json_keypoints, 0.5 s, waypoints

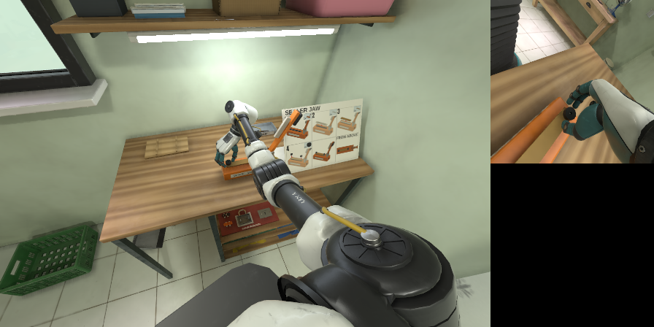R 560 -296 884, 0 0 -100, -2 100 0, 32, tips 15 23 124, 24 70 126, 6 70 125, -10 40 66, -21 39 60. Base. Head -34 45. Camera 77 -49 1449, 56 -39 -73, -56 -83 2
{"arm": {"points": [559.4, -296.9, 1003.8, 560.1, -322.6, 883.7, 559.0, -270.2, 883.9], "thumb": [15.2, 23.0, 124.0], "index": [23.8, 70.4, 125.5], "middle": [6.4, 70.5, 124.8], "ring": [-10.0, 40.3, 65.9], "little": [-21.4, 39.2, 59.7]}, "base": [0.0, 0.0, 0.000], "head": [-0.595, 0.787]}

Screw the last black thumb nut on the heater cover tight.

{"arm": {"points": [559.9, -297.7, 1003.8, 559.8, -317.9, 883.7, 560.0, -276.2, 884.0], "thumb": [15.3, 27.5, 123.8], "index": [23.9, 64.1, 124.6], "middle": [6.4, 65.8, 124.7], "ring": [-10.0, 40.4, 66.0], "little": [-21.2, 39.2, 59.7]}, "head": [-0.592, 0.788]}
